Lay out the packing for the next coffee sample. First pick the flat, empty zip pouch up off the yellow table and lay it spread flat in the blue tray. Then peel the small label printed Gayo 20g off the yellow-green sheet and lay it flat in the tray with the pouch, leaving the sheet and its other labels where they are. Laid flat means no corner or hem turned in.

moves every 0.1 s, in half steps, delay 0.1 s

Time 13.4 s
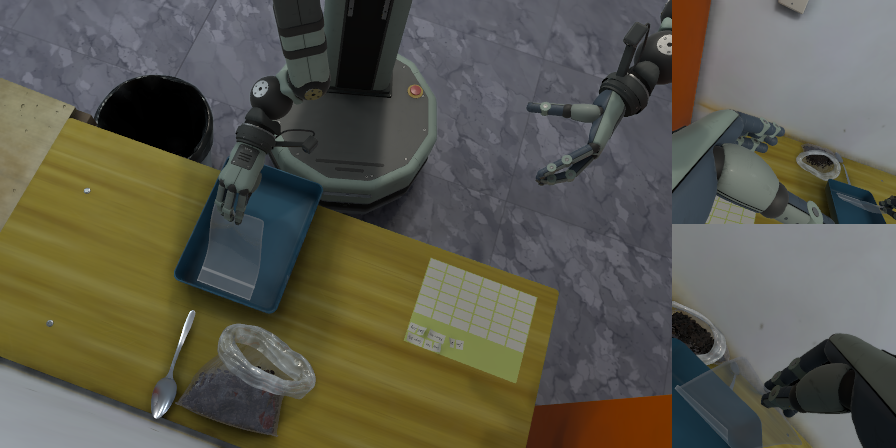C571 R478725332478578442472438427000t512534606i517543606m503541606r490538603e500643389 L586670340405532496493492599081t513510603i518411604m503411605r489410602e664662429

R517566555515500494500
R511564543518502493500
R508560533519502492500
R506554525519500492500e466510489
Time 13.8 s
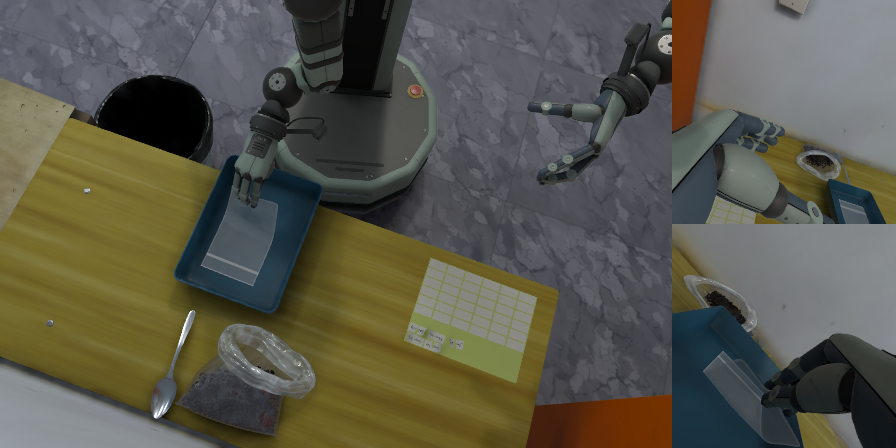C571 R483739344481584450470446421000t512534606i517543606m503541606r490538603e506653386 L586670340405532496493492599081t513510603i518411604m503411605r489410602e664662429

R506546519518500493500e460506490
R502526514511500496500
R500508507
hold
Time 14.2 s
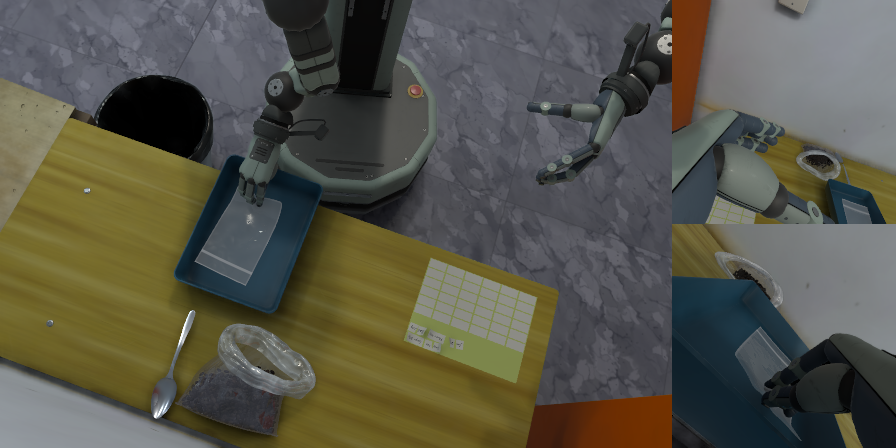C571 R484748348485590460467457416000t512534606i517543606m503541606r490538603e501655384 L586670340405532496493492599081t513510603i518411604m503411605r489410602e664662429

hold
hold
hold
hold
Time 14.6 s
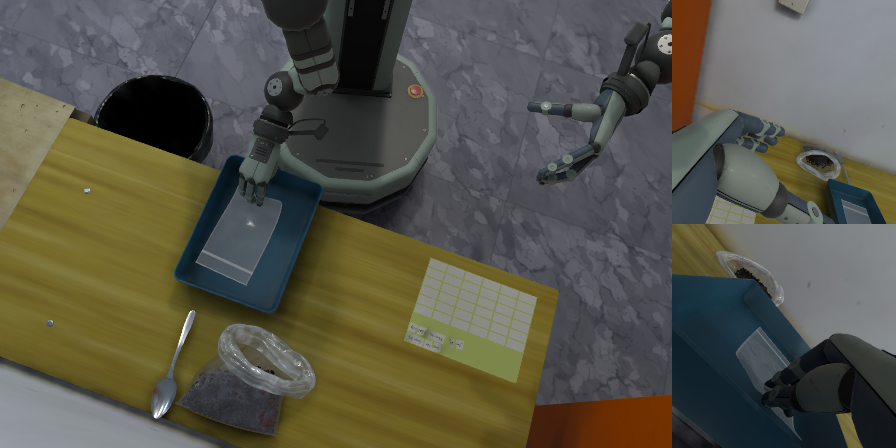C571 R484749348485591460467458415000t512534606i517543606m503541606r490538603e500655384 L586670340405532496493492599081t513510603i518411604m503411605r489410602e664662429

R496498505
hold
R498500503
hold
R499500502
Rt502516495i500491497m500495498r500501500
Rt501507498i500498499m500502499r499506500
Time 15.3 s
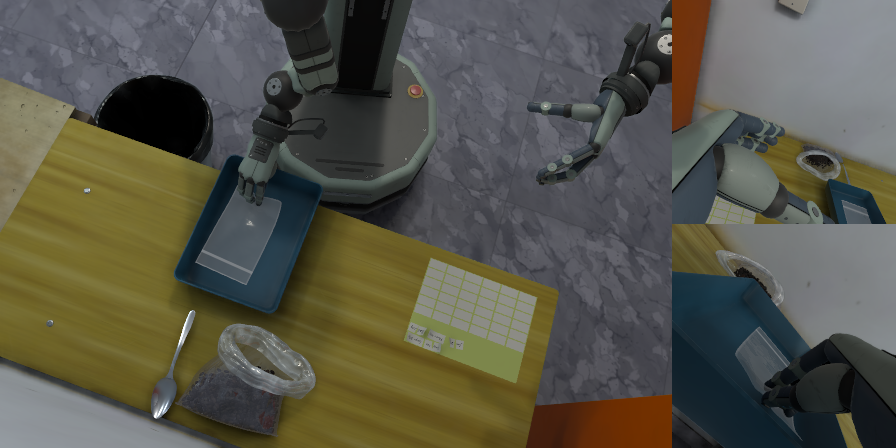C571 R484749348485591460467458415000t512534606i517543606m503541606r490538603e500655384 L586670340405532496493492599081t513510603i518411604m503411605r489410602e664662429

Rt501495499i500508501m500508499r499512500
Rt501490499i499512501m501508498r499515500
Rt501489498i500513500m500511500r500512500
Rt500492499i500505498r501506500
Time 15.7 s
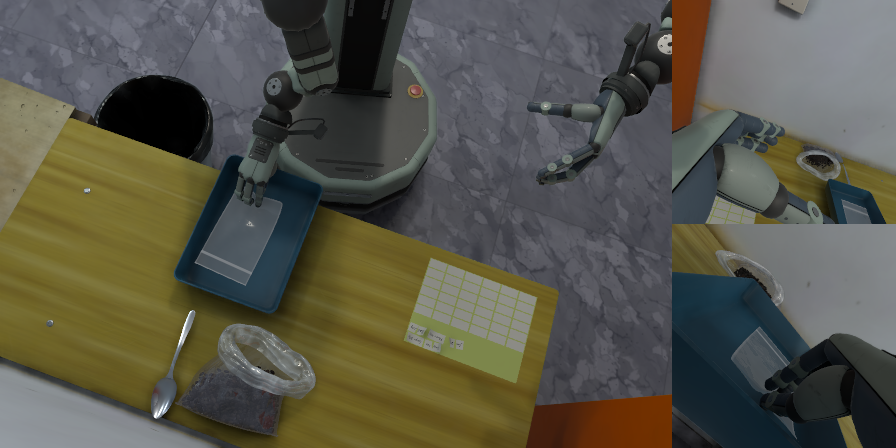C571 R484749348485591460467458415007t513529605i517548607m503548605r489551602e500655384 L586670340405532496493492599081t513510603i518411604m503411605r489410602e664662429

Rt500497500i500504498
hold
hold
hold
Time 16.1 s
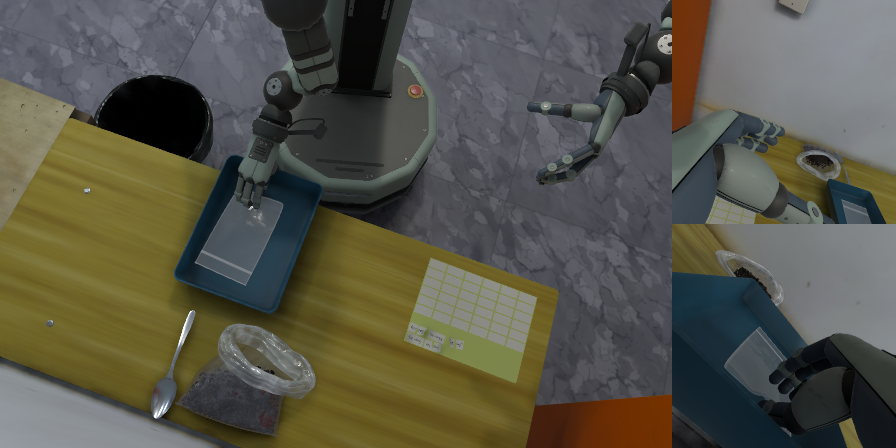C571 R484749348485591460467458415018t513524605i518554605m503554606r490555602e500655384 L586670340405532496493492599081t513510603i518411604m503411605r489410602e664662429

R501494508
R506482519
R506472525504498498500
R501468518512496497500
R498470509518494496500
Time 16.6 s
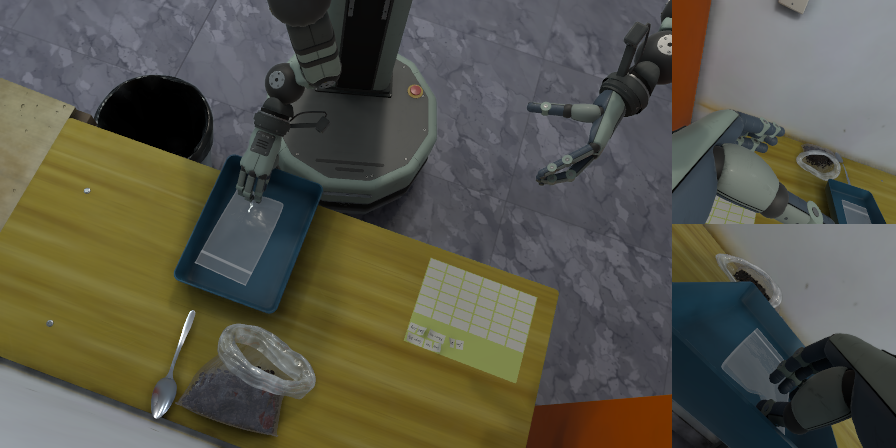C571 R485745351486591461468459415018t513524605i517555606m503555606r490555602e501652386 L586670340405532496493492599081t513510603i518411604m503411605r489410602e664662429

R498474503516494495500
R500480500512494494500
hold
R502496501
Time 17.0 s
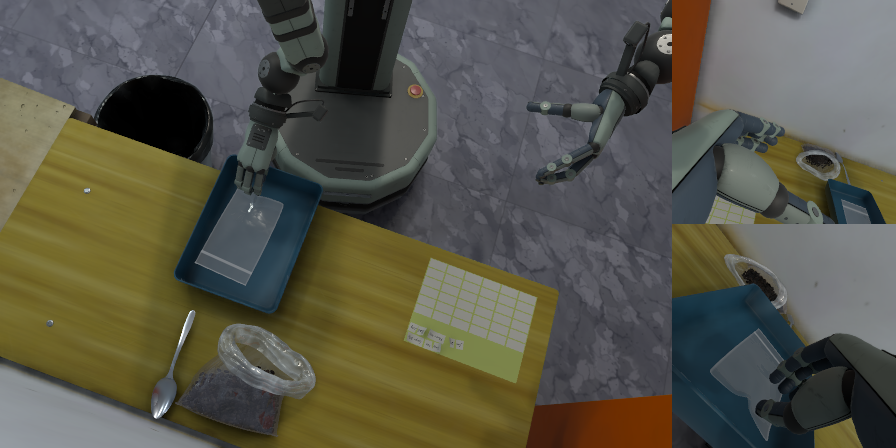C571 R485740352490595471470470410018t513524605i517555606m503555606r490555602e488638390 L586670340405532496493492599081t513510603i518411604m503411605r489410602e664662429

hold
hold
hold
R497504500507502498500
